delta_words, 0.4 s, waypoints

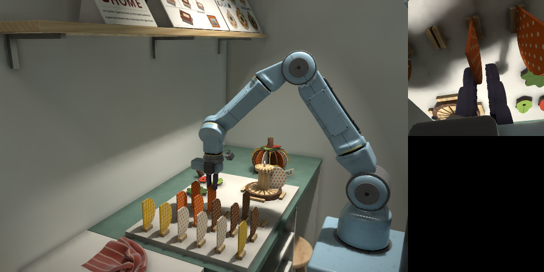R 32 473 1107, 1 100 0, -88 0 47, 11. Base. Camera 581, 0 26 97, 100 0 0

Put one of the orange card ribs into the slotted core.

R left 1 down 1 away 1 tipaway 0 close 11 B500500500
